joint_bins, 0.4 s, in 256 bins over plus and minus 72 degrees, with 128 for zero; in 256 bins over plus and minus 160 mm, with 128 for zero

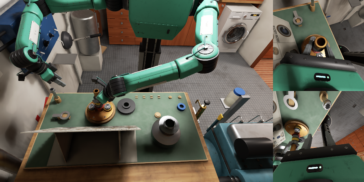R joints 62 79 -73 97 -75 91 -116, 457 -485 1095, -28 31 -91, -74 -67 0, 48. L joints 81 -7 -107 69 -60 42 -54, 506 -282 1050, -25 -59 -77, -93 38 1, 43. Torso joints 835. Base. Camera 980 -78 1685, -65 0 -76, -7 100 6

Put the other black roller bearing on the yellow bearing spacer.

128 128 128 128 128 128 128 111 128 128 128 128 128 128 128 134 128 128 128 128
